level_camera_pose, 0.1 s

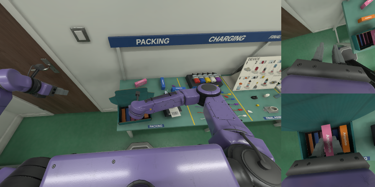R -32 616 283, -8 88 47, 99 1 15, 29. L -442 439 299, 15 91 40, 93 0 -36, 30. Base. Camera 742, 0 84 55, 100 0 0
R492654321492588547599501515029 L390610325515591540593500464030 B500500500

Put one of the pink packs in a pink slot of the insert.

R492655321493588547599500515025 L389610325
